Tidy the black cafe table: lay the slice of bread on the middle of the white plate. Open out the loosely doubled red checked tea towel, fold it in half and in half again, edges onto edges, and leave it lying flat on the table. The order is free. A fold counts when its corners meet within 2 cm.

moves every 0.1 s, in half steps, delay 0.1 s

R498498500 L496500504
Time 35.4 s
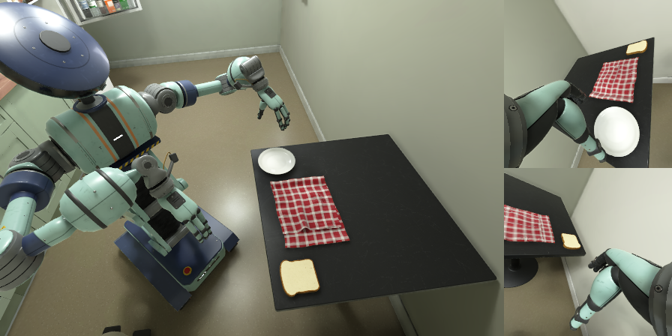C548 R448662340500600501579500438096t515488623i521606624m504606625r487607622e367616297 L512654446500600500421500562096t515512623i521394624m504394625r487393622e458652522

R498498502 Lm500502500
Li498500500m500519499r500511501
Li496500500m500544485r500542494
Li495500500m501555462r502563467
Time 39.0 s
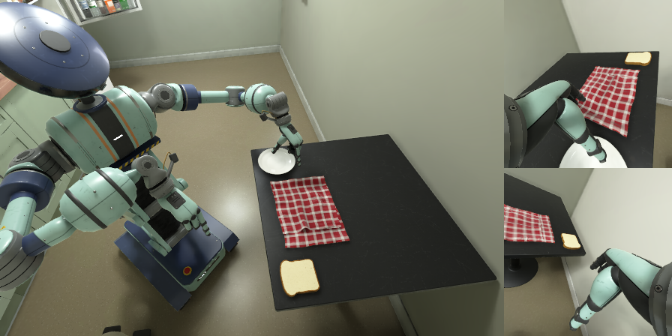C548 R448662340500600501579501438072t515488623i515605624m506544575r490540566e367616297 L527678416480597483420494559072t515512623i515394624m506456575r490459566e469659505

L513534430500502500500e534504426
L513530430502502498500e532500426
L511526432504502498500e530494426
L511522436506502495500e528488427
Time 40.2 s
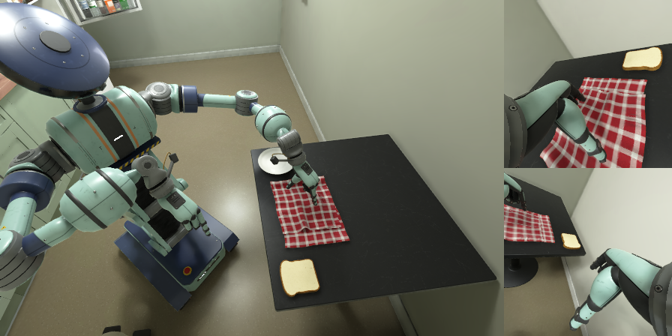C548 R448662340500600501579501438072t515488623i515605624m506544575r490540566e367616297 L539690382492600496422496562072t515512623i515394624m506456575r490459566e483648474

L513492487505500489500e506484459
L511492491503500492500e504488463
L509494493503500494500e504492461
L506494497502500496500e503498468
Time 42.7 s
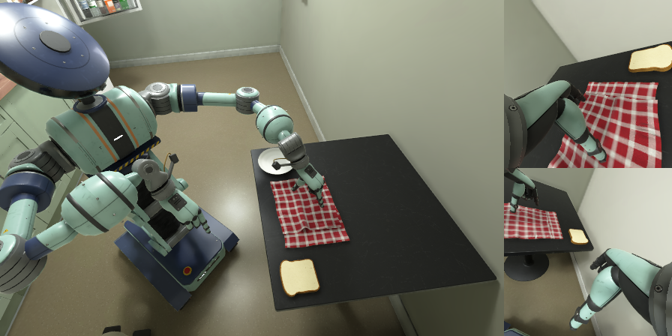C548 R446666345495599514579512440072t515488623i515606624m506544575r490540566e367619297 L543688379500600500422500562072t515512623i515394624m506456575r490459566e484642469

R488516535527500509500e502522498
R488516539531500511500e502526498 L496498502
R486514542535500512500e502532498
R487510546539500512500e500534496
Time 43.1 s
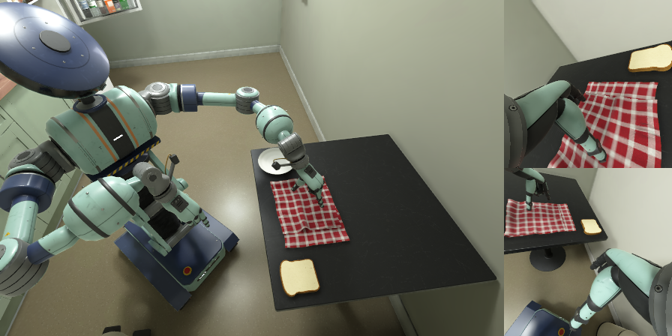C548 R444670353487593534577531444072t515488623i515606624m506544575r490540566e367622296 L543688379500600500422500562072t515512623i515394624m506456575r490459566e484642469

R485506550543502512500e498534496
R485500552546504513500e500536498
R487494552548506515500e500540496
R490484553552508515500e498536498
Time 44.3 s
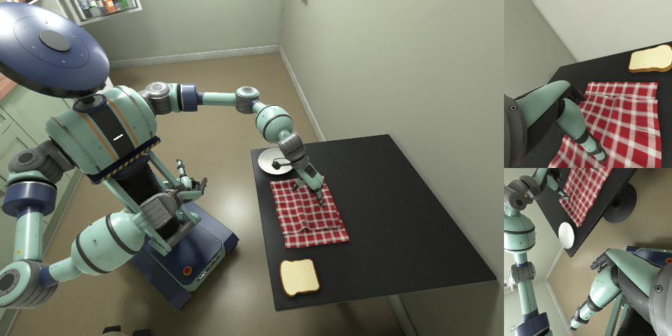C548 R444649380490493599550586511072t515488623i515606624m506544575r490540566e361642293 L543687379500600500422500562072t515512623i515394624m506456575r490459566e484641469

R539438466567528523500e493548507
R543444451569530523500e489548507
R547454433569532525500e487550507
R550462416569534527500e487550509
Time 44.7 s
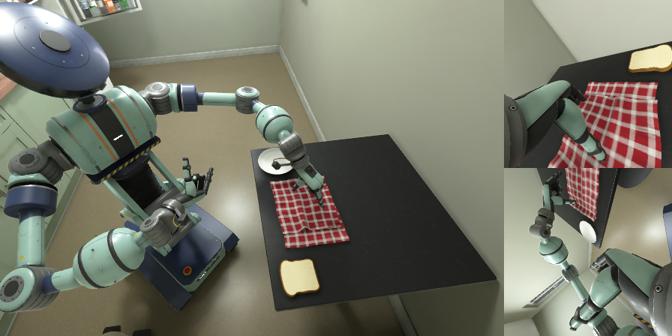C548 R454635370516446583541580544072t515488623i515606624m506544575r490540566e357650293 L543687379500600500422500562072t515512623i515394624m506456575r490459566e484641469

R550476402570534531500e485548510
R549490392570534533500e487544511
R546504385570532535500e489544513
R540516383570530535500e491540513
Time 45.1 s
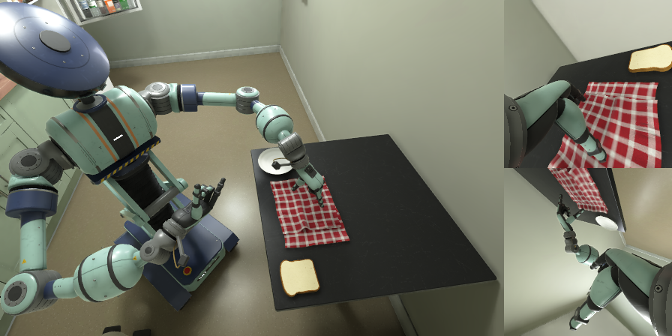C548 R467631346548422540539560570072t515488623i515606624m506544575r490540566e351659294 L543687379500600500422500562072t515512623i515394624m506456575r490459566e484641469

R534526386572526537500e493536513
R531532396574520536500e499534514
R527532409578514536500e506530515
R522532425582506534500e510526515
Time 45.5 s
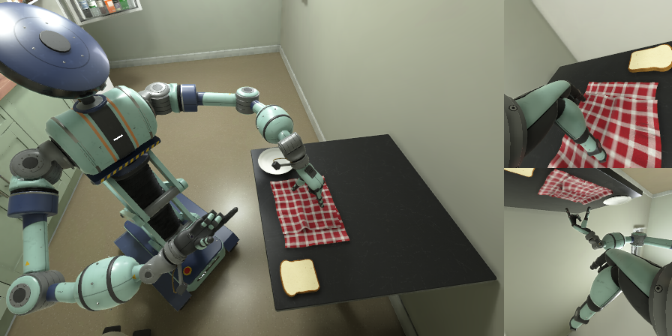C548 R476637320572432488540527587072t515488623i515606624m506544575r490540566e347667296 L543688379500600500422500562072t515512623i515394624m506456575r490459566e484641469

R518526444584500531500e514520515
R518520464588494529500e522518516
R520512482589488525500e528514517
R524508499593482524500
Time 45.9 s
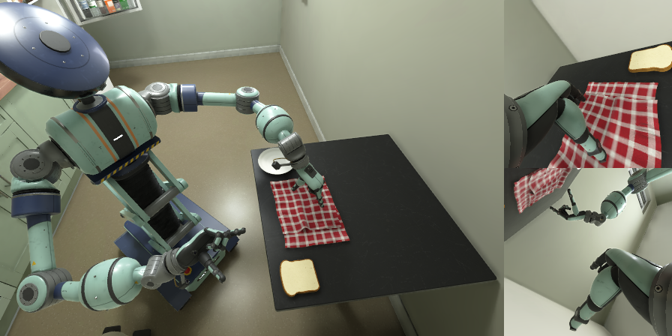C548 R481645307585469457537478590072t515488623i515606624m506544575r490540566e347672299 L543687379500600500422500562072t515512623i515394624m506456575r490459566e484641469

R528506513591478527500
R529508531588476531500
R531518543578476536500
R529530545560478538500e548492513
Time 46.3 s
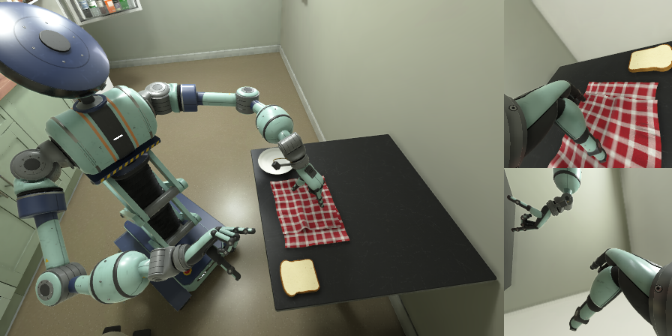C548 R488649310593516467535432565072t515488623i515606624m506544575r490540566e354677304 L543688379500600500422500562072t515512623i515394624m506456575r490459566e484641469

R524538538540482540500e543488512
R516546535524484540500e537484508
R509548531514486537500e533484507
R503550528508486535500e533490511
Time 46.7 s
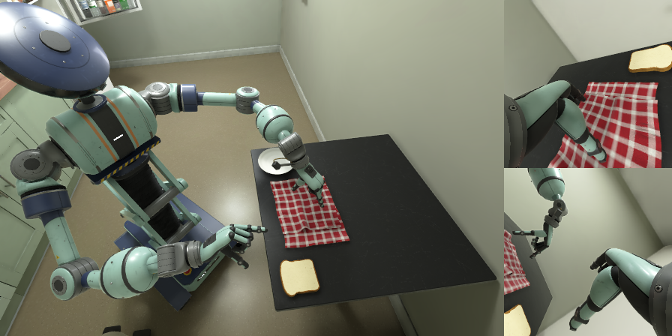C548 R493660318586550488548428550072t515488623i515606624m506544575r490540566e361677308 L543687379500600500422500562072t515512623i515394624m506456575r490459566e484641469

R501548528504486534500e534494515
R497546524501488530500e532494515
R492544523499488528500e530496517
R488540521499486526500e530496517
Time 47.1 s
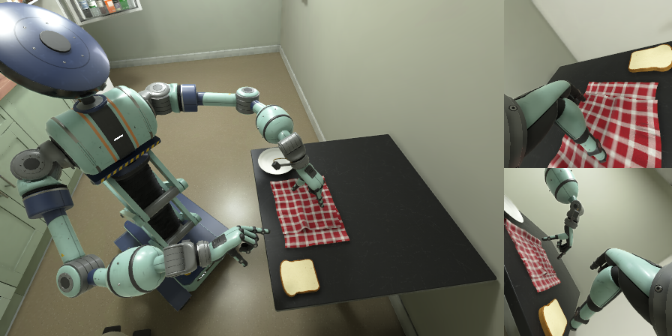C548 R493672323572569498559440553072t515488623i515606624m506544575r490540566e365676309 L543687379500600500422500562072t515512623i515394624m506456575r490459566e484641469

R488536519501488524500e530496517
R488532519500488522500e528496515
R486528518500488520500e528496515
R486524516500490518500e526496513
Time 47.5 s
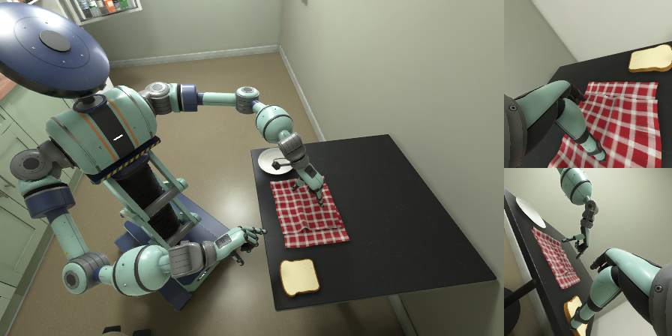C548 R490681327559580504563450560072t515488623i515606624m506544575r490540566e369676311 L543688379500600500422500562072t515512623i515394624m506456575r490459566e484641469

R486520516500492516500e524494514
R487516513499492514500e524494514
R487512511499492510500e521496512
R489510509499494508500e519496510
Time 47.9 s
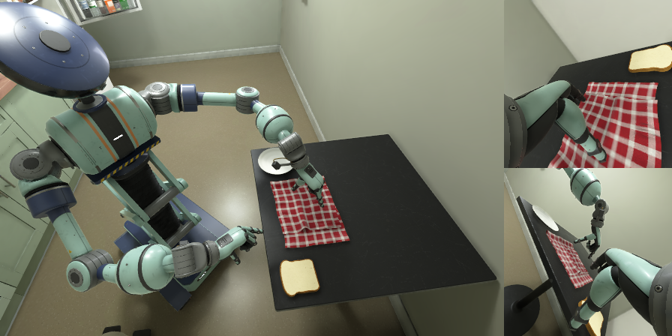C548 R488685330549587508564458564072t515488623i515606624m506544575r490540566e371676313 L543687379500600500422500562072t515512623i515394624m506456575r490459566e484641469

R491506507501496506500e519494510
R494502505500498504500e517494510
hold
hold
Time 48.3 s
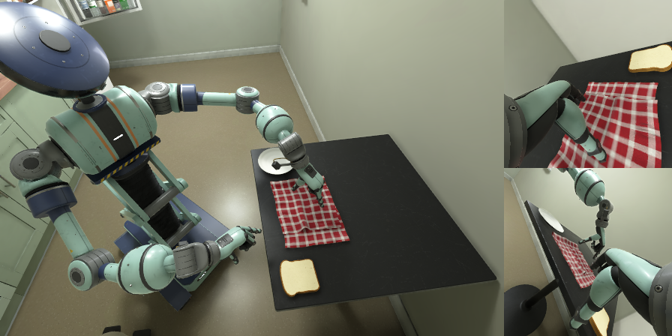C548 R486687331546588509564460566072t515488623i515606624m506544575r490540566e372676313 L543687379500600500422500562072t515512623i515394624m506456575r490459566e484641469

R496498502
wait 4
R496496502
hold
R496496504
hold
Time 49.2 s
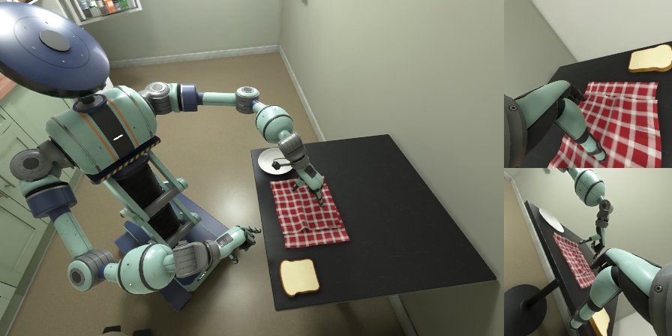C548 R486687331546588509564460566072t515488623i515606624m506544575r490540566e372676313 L543687379500600500422500562072t515512623i515394624m506456575r490459566e484641469

R496498502
Rt500501500i500499500 Lt500499500i500501500
Rt500504501i500496501 L496514502t500496501i500504501
R498496502t500507501i500493501 L496532502t500493501i500507501
R498496502t500509501i500491501 L498548502t500491501i500509501
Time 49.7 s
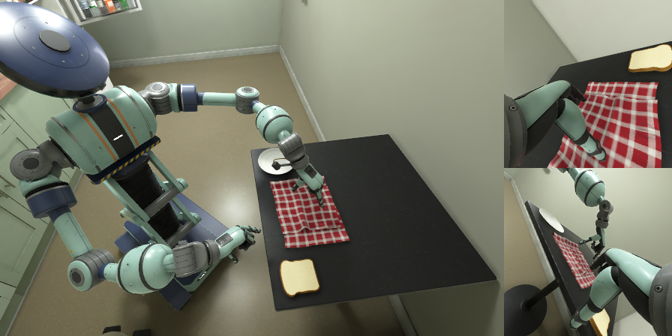C548 R486687332546588509564460566069t515489623i516604624m506544575r490540566e371676313 L543689379500600500422500562069t515511623i515396624m506456575r490459566e484642469

R498496500500498502500t500511501i500490501 L498554500i500508501
R496498500t500509499i500490497 L496548500t500495500i500506500
Rt500510493i500490491 L496538500t500498500
R496500502t500510487i500495493 L496522502t500488501i500512501m500500498r500500498
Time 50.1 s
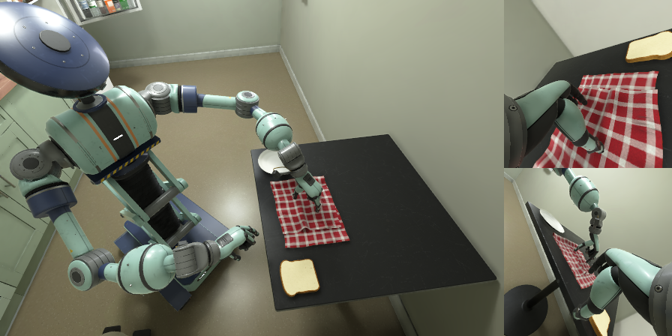C548 R486687331545589510564461566051t515502625i516591625m506544575r490540566e372675313 L543699379500600500422500562055t515501624i516407625m506456575r490459566e484647469

Rt499504493i499496492 Lt499498500i499500500m500500499r499500500
Rt499502494i499497494 L496498502
Rt500503497i500496498m500500499 Lr500500501
Rt499502497i500500498 Li500498500
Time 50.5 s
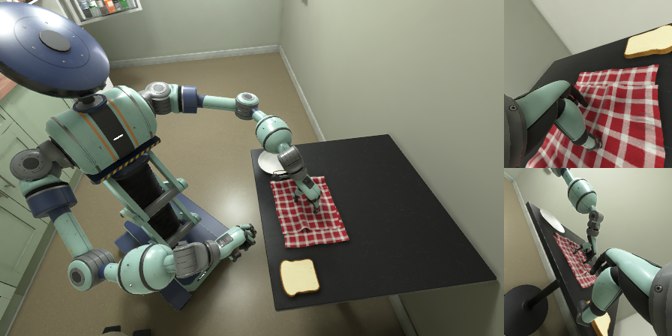C548 R486687331545589510564461566038t515510615i515582614m506544575r490540566e372675313 L543703379500600500422500562049t515497625i515410626m506456574r490459566e483648468

Rt500500499 L496502502
Ri500501499 L496506502
L498510502
L498510500
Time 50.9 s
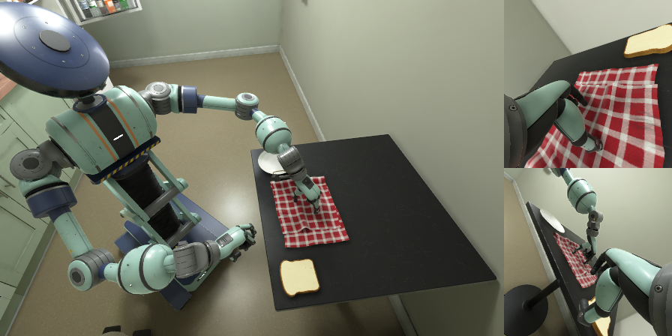C548 R486687331545589510564461566036t515512612i515582613m506544574r490540566e372675313 L543703379500600500422500562051t515498624i515408626m506456574r490459566e483648468

L496510500
L496510502
R496498502 L496498502t501500500
hold
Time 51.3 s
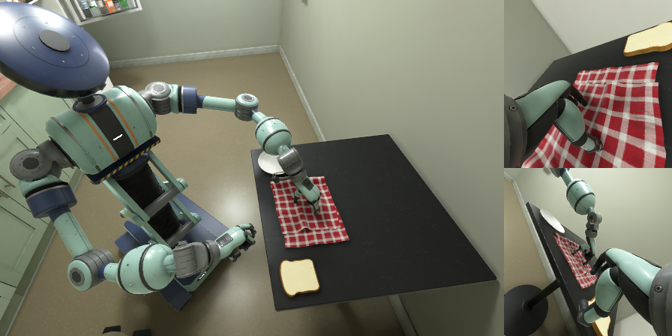C548 R486687331545589509564461566036t515512612i515582613m506544574r490540566e372675313 L543705379500600500422501562051t514499624i514408626m506456574r490459566e483649468

hold
L496498502
hold
hold
hold
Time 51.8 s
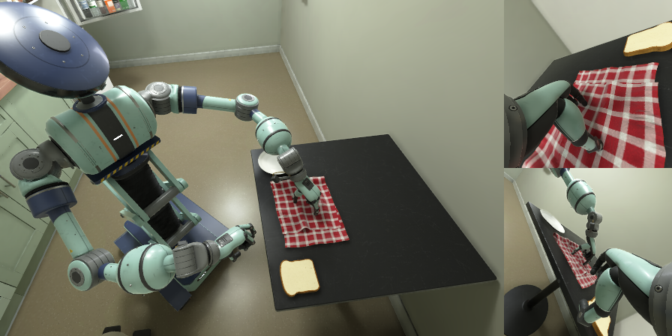C548 R486687332545589510564461566036t515512612i515582613m506544574r490540566e372676313 L543705379500600500422500562052t515499624i515408626m506456574r490459566e483649468

L496500502
L488502501
L472502499
L455502497i501501500
L445502496
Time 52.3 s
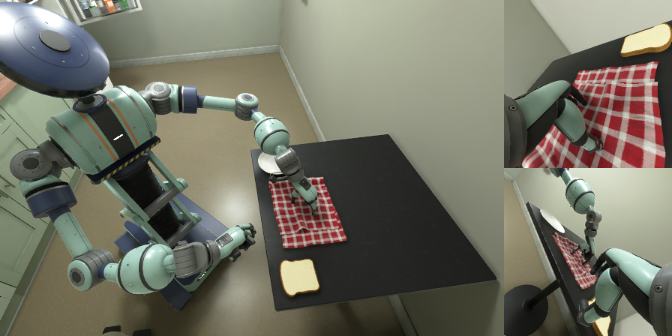C548 R486687332545589509564461566036t515512612i515582613m506544574r490540566e372676313 L540705378500600500422500562052t515498624i515407625m506456574r490459566e483649469

L443502496
L441504496i501502500
R498498502 L443504496500500500500
L445504498i500502500
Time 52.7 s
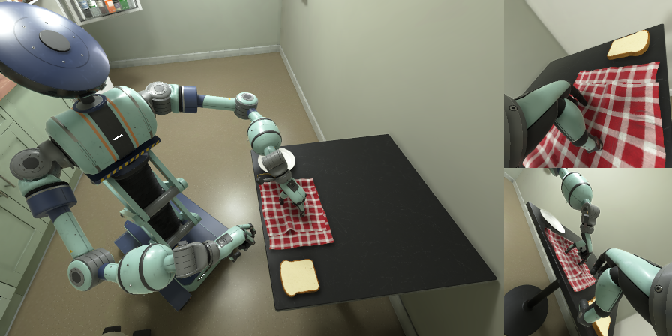C548 R486687332545589510564461566036t515512612i515582613m506544574r490540566e372676313 L528705377500600500422500562051t515498624i515408625m506456574r490459566e482650472

L453504497
L462504498t501500500
L472504499
hold
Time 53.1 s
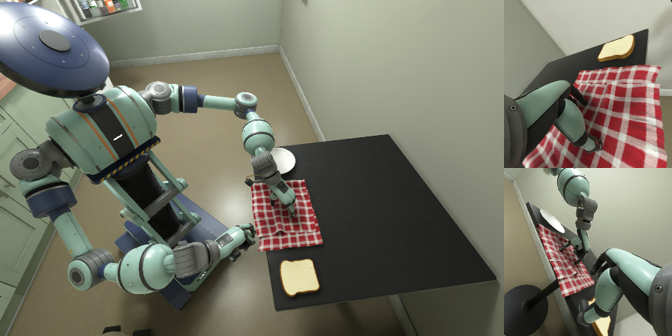C548 R486687332545589509564461566036t515512612i515582613m506544574r490540566e372676313 L520705376500600500422500562051t514498624i515409625m506456574r490459566e482651474

hold
Lt501500500
Li500501500
hold
R498502502502502500500 L496502502t501501500i500499500
R496508502506506497500 L496496502t501503500i500498500
R494514503512512495500 L496486502i500498501
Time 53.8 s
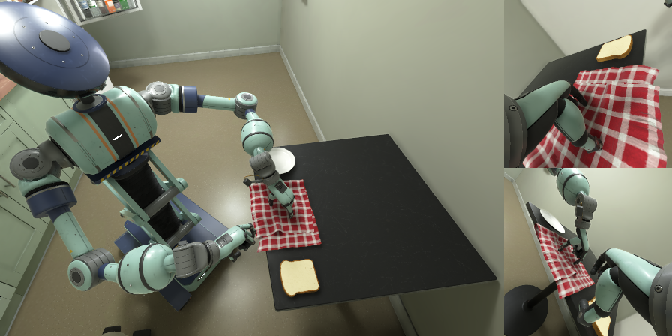C548 R486687332545589510564460566036t515512612i515582613m506544574r490540566e372676313 L519705376500600500422500562051t515498624i515408625m506456574r490459566e482651474

R494520501517516492500 L498476502t501503500i500498500
R496530502521518488500 L502468496502502498500t500496500i500506497
R498538504520516484500 L511466487506510495500t500492495i500510491
R503546506518510482500 L522470478507518493500t499488488i500511487
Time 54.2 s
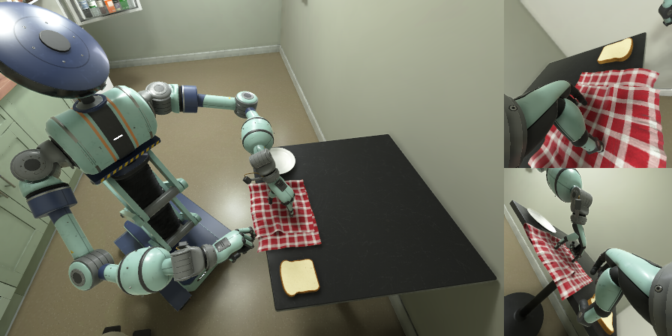C548 R485692332551585515568450553036t515512612i515582613m506544574r490540566e367683316 L519701376500600501422500562053t516500624i515408625m506456574r490459566e482650474

R507546507514504480500 L533478468511524489500t500488484i501509486
R509546509512500479500 L538484462513528487500t500496491i501503493
R511544509510498479500 L540486460511530487500t501496493i501502495
R511542509510498481500 L536488462510530485500t500493498i500505500m500500499r500500499
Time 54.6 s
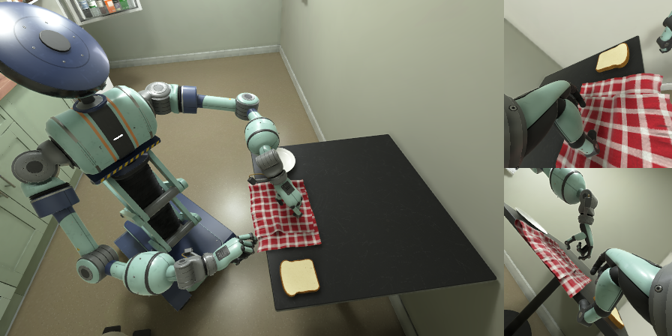C548 R488701333563574522562434544036t515512612i515582613m506544574r490540566e363693324 L526696369508599508433500575032t516486610i516421609m506456574r490459566e484647465

R511538509508496483500 L534488464508528485500t500500499i500501499m500500501r500501500
R511530509506496485500 L531494469508526485500t500499500i500501499
R513522509505498489500 L527500471507524487500t500502499i500498499
R515512510503500492500 L523506473505522487500
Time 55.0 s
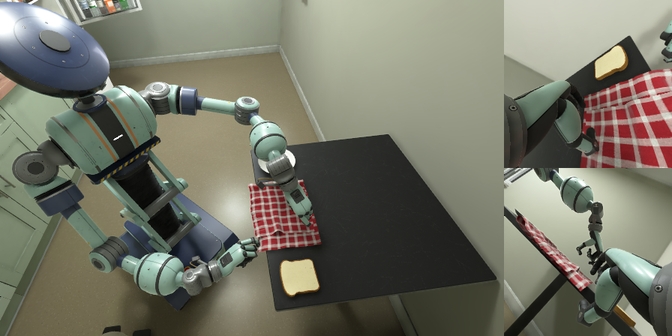C548 R491710335572564529552424540036t515512612i515582613m506544574r490540566e367697333 L535694361520597512451500587029t516484608i516423608m506456574r490460566e484645455

R517504512503500494500 L519512474503520488500
R518500514502500496500 L518516476503520488500e490506445
R520496514502500496500 L518518476503520488500
R520496514502500496500 L518518476503520488500
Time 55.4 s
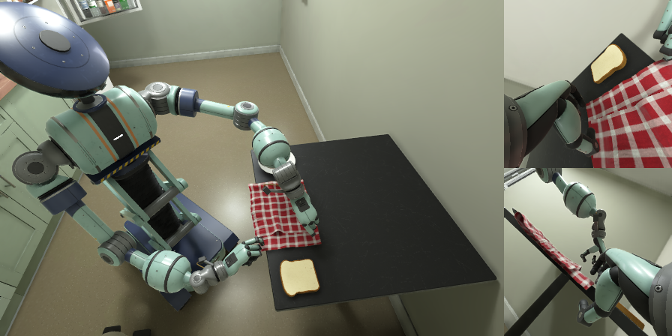C548 R495712337575559531547421538036t515512612i515582613m506544574r490540566e372696338 L541697355531594512465500594030t516484607i516422608m506456575r490460566e483646448

R520496514e543470504 L516522476503520488500
R518496514502500498500e540468500 L514520478501518488500
R515496512502500496500e540468500 L512518479501518488500
R513496513e540468502 L510514483499516490500
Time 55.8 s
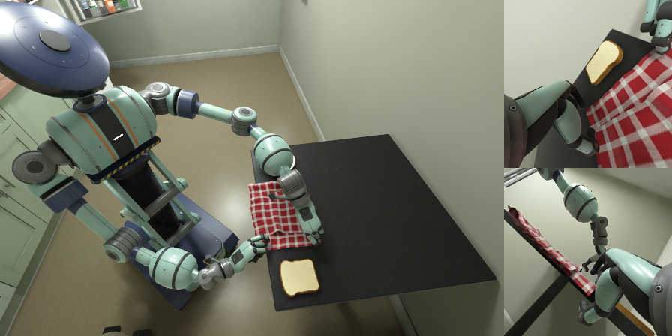C548 R500712340576557532545419537036t515512612i515582613m506544574r490540566e377693339 L546701350540591508479500598030t516484607i516422608m506456575r490460566e481647441

R509494511500500498500e536470502 L507510487499512492500
R505494508e530472501 L501504494499508494500
L496500500
hold
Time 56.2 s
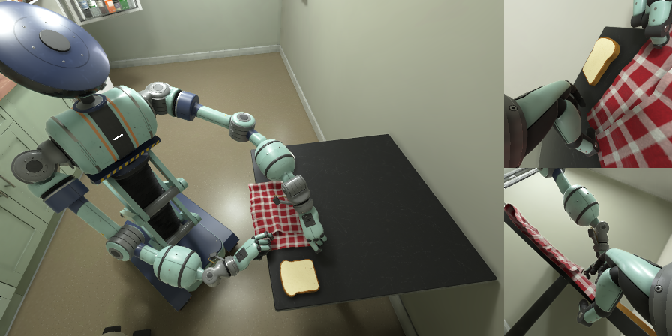C548 R504712342577555532544418536036t515512612i515582613m506544574r490540566e381691340 L550704346546588505488501599030t516484607i516422608m506456575r490460566e479649436

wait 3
R494496501
L494494503
R494496501
hold
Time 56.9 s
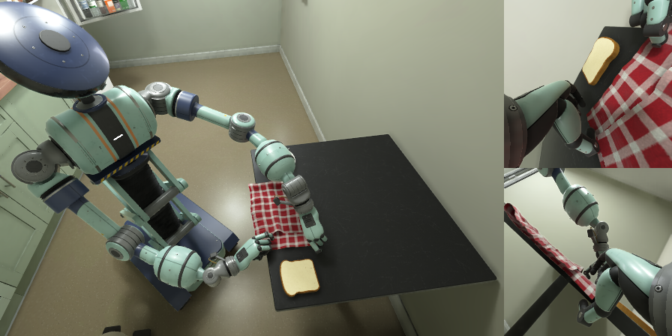C548 R504712342577555532544418536036t515512612i515582613m506544574r490540566e381691339 L550704346547588504489501599030t516484607i516422608m506456575r490460566e479649436

hold
Rt500501498i500498498
Rt501505495i501495495 L492498505
R494494501t501505495i501495495 L490502503
R494492501i501496497e517480492 L488504499
R494490501t501504498i501497499e515480488 L488504499
